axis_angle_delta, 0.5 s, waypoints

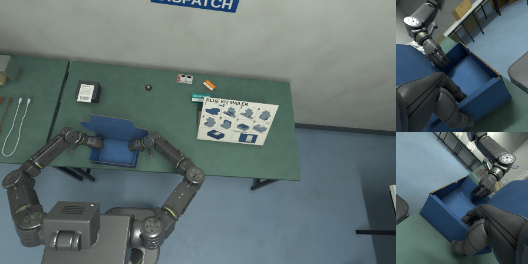R 495 -66 854, 0 1 -100, 1 100 1, 30, tips 13 18 104, 17 61 105, 3 61 105, -11 61 102, -23 62 92. L 493 149 843, -1 -2 -100, -1 100 -2, 18, tips 7 -8 104, 19 -36 103, 4 -41 104, -10 -40 102, -24 -40 92. Base. Camera 96 -260 2227, 36 -10 -93, 3 -99 12

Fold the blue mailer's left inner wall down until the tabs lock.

right position: 0.0 0.0 6.4; gripper: 3.0; thumb: 0.0 0.0 0.0; index: 0.0 0.0 0.0; middle: 0.1 0.0 0.0; ring: 0.0 0.0 0.0; little: 0.1 0.0 0.0
left position: 0.0 0.0 0.0; rotation: -0.02 -0.14 -0.99 0.1; gripper: 0.2; thumb: 0.2 -1.7 -0.2; index: -0.2 0.6 -0.3; middle: 0.0 0.2 -0.1; ring: 0.0 0.2 -0.1; little: 0.0 0.0 0.0
base: 0.0 0.0 0.0
